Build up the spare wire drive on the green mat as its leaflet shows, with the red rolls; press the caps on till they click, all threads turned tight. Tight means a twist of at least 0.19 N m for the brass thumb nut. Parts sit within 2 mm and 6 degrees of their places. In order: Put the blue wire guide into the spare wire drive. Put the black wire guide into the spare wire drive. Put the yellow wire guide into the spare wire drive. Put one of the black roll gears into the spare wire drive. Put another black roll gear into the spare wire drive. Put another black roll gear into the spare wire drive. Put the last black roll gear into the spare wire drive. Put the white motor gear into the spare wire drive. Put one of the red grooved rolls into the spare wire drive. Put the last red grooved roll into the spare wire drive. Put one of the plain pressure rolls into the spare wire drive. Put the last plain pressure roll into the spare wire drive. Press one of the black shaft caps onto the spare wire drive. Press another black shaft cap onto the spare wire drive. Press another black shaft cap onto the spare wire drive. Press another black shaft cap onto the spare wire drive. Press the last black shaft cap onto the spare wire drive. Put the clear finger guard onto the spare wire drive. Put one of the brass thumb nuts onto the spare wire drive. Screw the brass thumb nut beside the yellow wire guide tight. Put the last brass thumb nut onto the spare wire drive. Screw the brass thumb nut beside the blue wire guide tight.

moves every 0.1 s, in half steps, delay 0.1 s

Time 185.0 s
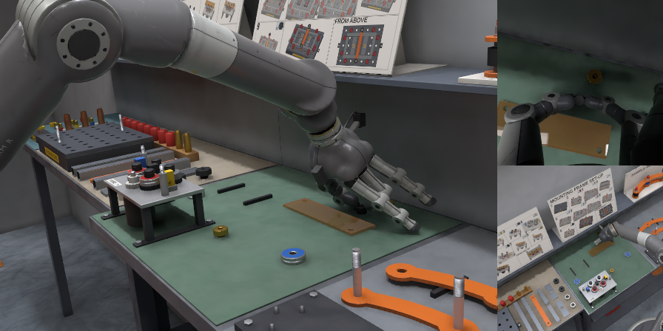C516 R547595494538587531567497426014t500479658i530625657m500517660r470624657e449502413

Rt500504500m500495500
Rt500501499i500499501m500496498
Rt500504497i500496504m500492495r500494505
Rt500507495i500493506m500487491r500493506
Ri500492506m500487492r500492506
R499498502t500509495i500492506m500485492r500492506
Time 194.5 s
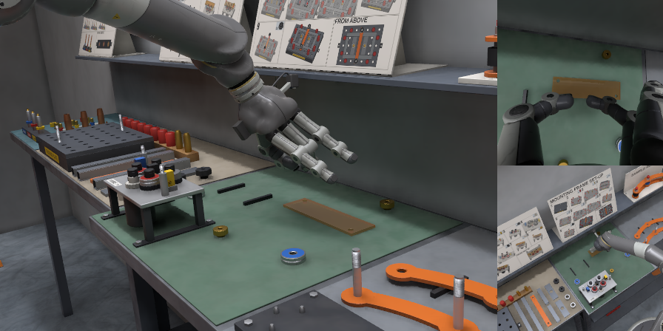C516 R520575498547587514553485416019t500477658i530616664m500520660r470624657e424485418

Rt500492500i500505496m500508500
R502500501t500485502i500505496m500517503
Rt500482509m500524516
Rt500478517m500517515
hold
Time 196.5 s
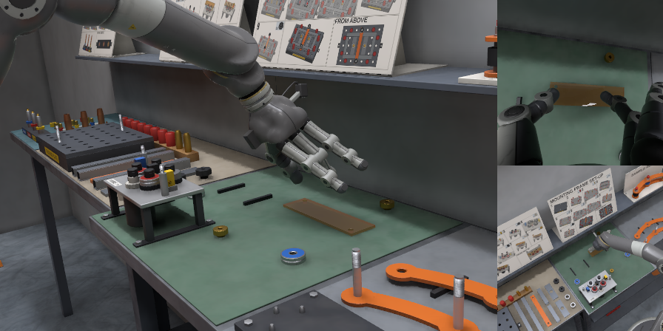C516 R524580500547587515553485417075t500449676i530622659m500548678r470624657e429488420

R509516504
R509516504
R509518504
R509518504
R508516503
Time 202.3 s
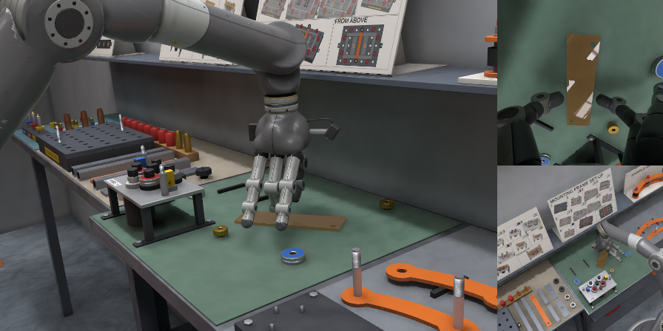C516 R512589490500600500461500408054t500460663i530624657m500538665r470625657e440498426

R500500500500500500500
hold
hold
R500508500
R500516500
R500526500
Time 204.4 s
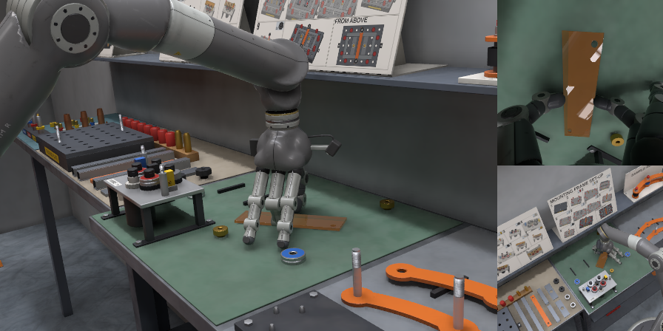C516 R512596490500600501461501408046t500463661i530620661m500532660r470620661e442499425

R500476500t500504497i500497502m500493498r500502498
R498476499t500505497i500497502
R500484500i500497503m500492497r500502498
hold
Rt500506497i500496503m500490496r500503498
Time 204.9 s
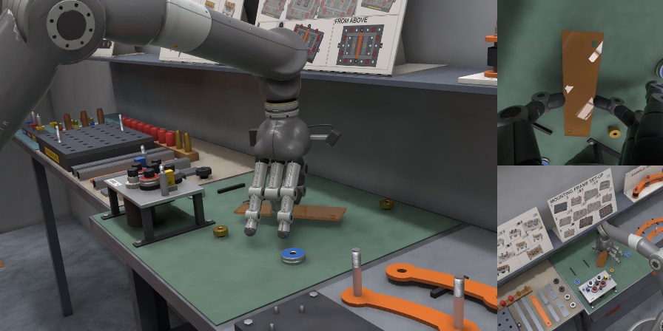C516 R512592490500600501461501408046t500463660i530616664m500532660r470615665e441498426

Rt500507497i500501499m500489496
hold
Rt500508497i500499500m500488496r500500499
Ri500497502m500487495r500499501
Rt500509497i500495503m500486495r500497502
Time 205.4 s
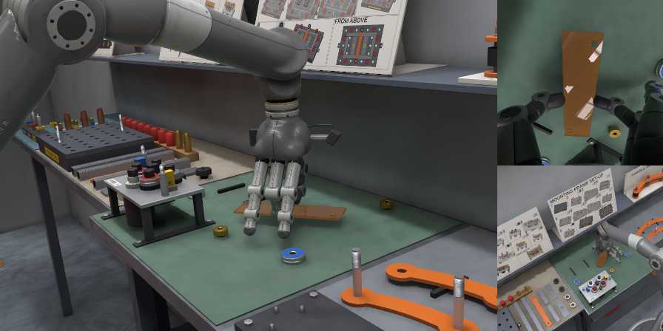C516 R512592490500600501461500408046t500463660i530614665m500532660r470616664e441498426

Rt500510496i500495503m500485494r500495504
R498498499i500495503r500498502
R496490499t500511496i500496503m500484494
R491480499500502500500
R480466498500506500500t500512495i500497502m500482493r500501499
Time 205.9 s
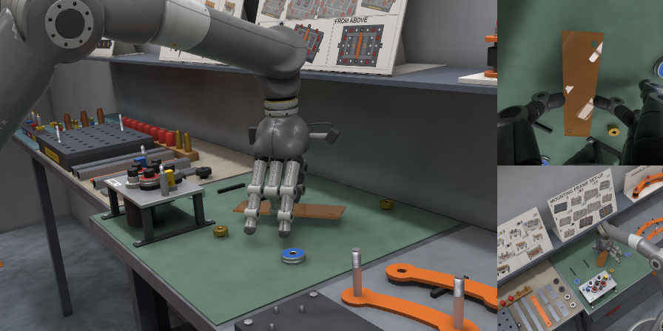C516 R511590490500600501461500408046t500463660i530608669m500532660r470614666e440498425

R468452496500510500500i500497502r500499501
R454436496500514500500t500513494m500481492r500497502
R444426496500516500500t500514494i500497501m500480492r500496502
R436422496499518502500e445460480
R431424497499518502500i500497501m500478491r500496502e445464480
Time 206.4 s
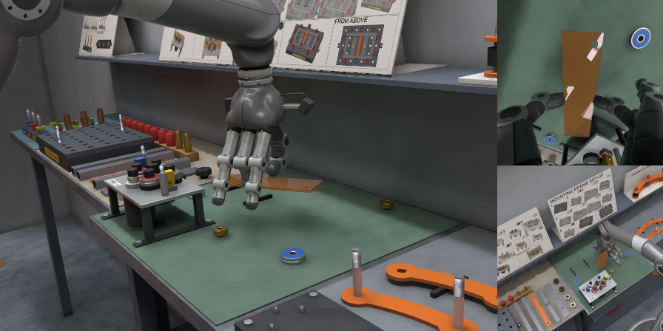C516 R500574489500600501450501413046t500463660i530603672m500532660r470610668e430489423

R426430503499520502500t500515493i500498501m500478490r500493504
R420438511499522502500t500516493i500498502m500477490r500492505
R414448519499522502500i500497502m500476489r500492504
R411460527499522502500
R408476535499524502500t500517492i500497501m500475488r500496502
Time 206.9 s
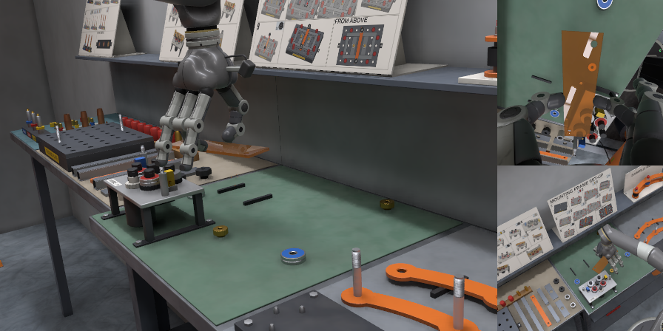C516 R478557492500600501434501425046t500463660i530600674m500532660r470601673e413480419

R413488538499522502500
R439496530499514502500t500518491i500497501m500474487r500497502
R465502517499508502500
R480504510502506501500
R483502510502504501500t500518492i500498501m500473487r500498501
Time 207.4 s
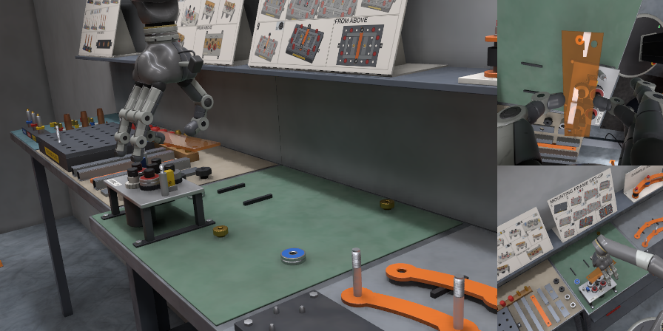C516 R461556499500600500423500436046t500463660i530596675m500532660r470597676e404477419

R480500510500504500500
R482502511500504500500
R480504510500504500500
R480504510500506500500e485498511
R480504510500506500500e473498517
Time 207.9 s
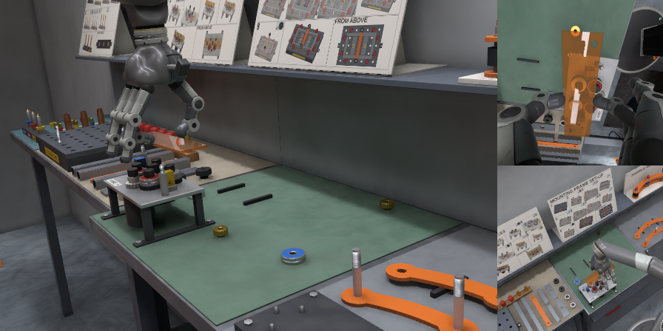C516 R456556502500600501420500440046t500463660i530595676m500532660r470596676e402477419

R482504511500504500500e471498519
R486504509500504500500e474500518
R487506508e475500517
R485506507500504500500e474500516
R485506507e475500517
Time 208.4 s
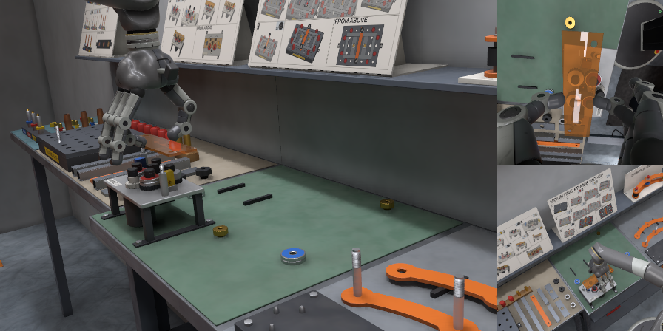C516 R452558505500600501418500443046t500463660i530595676m500532660r470596676e395476424

R486506509500504500500e475500517
R487508508500504500500e477502515
R488512506e479502515
R492512504500502500500e483502513
R496506502
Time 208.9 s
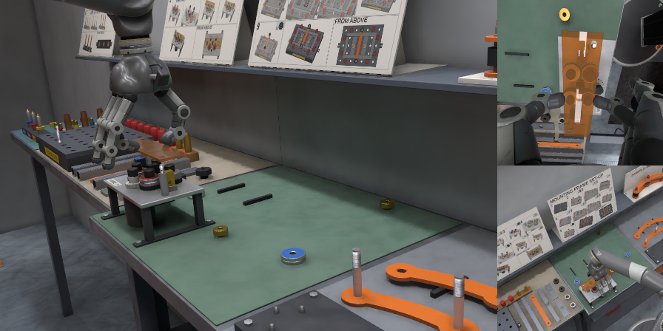C516 R448560507500600501416500446046t500463660i530595676m500532660r470596676e389477428

hold
hold
R500500500
hold
hold
R500502500501500498500e492500501
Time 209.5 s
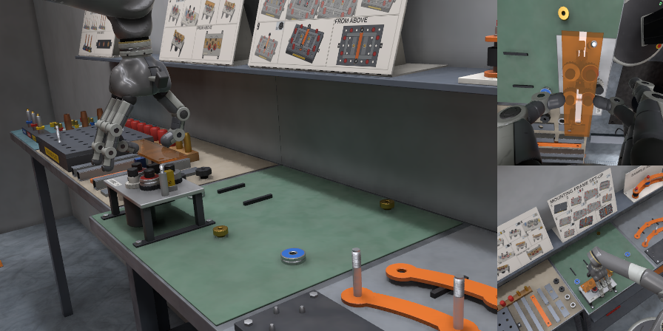C516 R448561507500600501416500446046t500463660i530595676m500532660r470596676e388477429

R498504499502500497500e483500503
R497506500
R500508500
R501514498
R500516500
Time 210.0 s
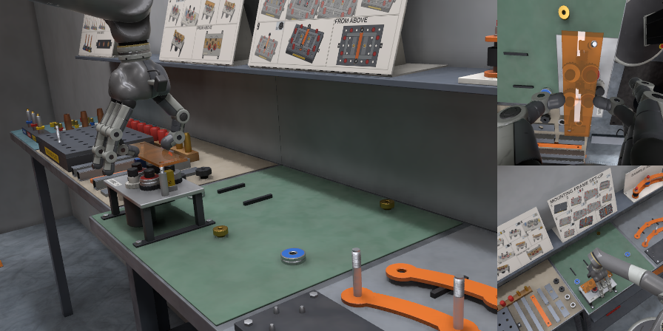C516 R448563507501600502416502446046t500463660i530595676m500532660r470596676e386477430

R499516502e493502510
R500516500
hold
hold
R500500500
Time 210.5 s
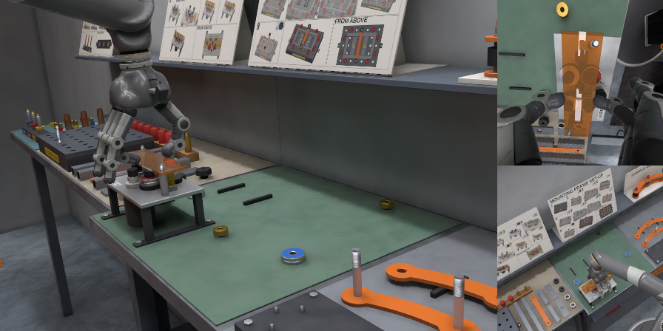C516 R448566507501600502416502446045t500463660i530595676m500532660r470596676e385477431

hold
Rt500514494m500480492r500499500
Rt500505498m500493498
Rt500499501m500501500r500501500
Rt500498504m500502500r500501500
Rt500497505m500504500
Rt500496506m500504501
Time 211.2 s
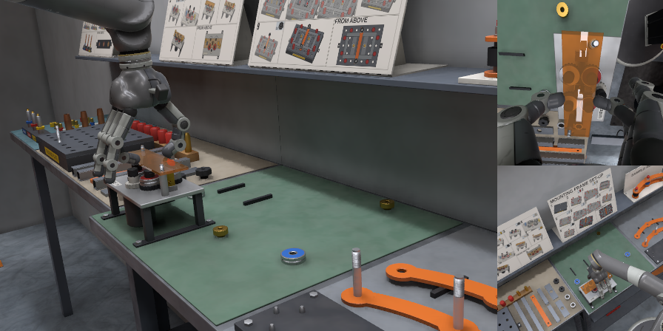C516 R448566507501600502416502446048t500461662i530595676m500533661r470596676e385477431

hold
hold
Rt500499501
Rt500502496i500511494m500502503r500511494
Rt500503495i500515492r500516491
R500494500i500520488r500517490
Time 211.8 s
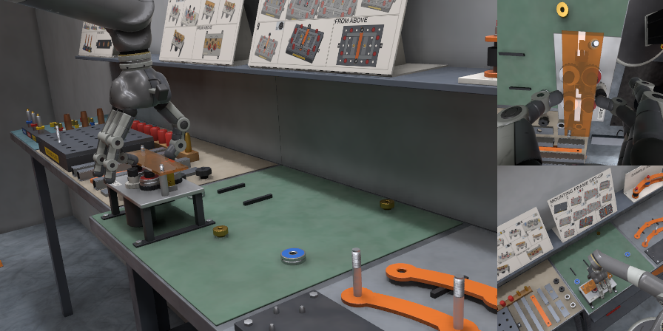C516 R448566507501600502416502446055t500458667i530597675m500536662r470598675e385477431

R501484498r500513492
R510470493500494500500t500500499i500510493r500509493
R521460485500488500500i500508494r500508493
R537464473499482502500i500507495r500507494
R553474462497474500500i500505496r500506495
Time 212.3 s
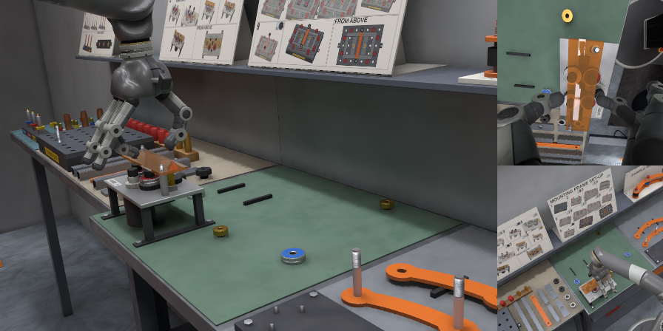C516 R450561505501600502418502443053t500461662i530618662m500538664r470618663e386477429

R563486454498470503500i500503497r500504497
R568498451498470503500
R566522449496470502500i500504496
R560542452496470502500i500505496
R549560459496470502500
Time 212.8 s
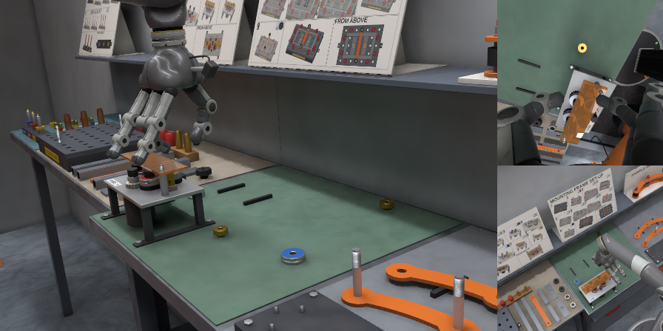C516 R467559492499600499437499422054t500460662i530620661m500538664r470625657e391478431

R540574462496470502500i500504496
R531578468497472500500i500501499
R527576470498474499500
R520566475498478499500
R515552483498484499500
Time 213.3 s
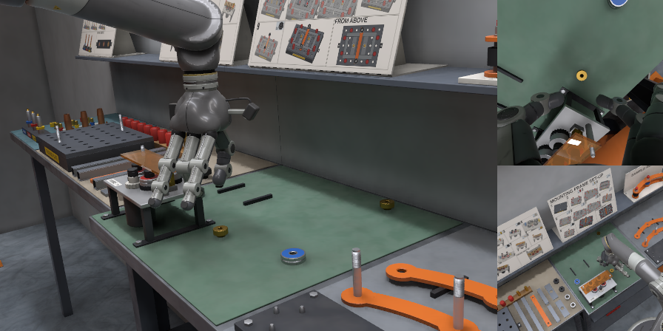C516 R477578482497600496461495408054t500460663i530625657m500538664r470624657e398481437

R509534491500490500500
R504520495500496500500
R502510497
hold
hold
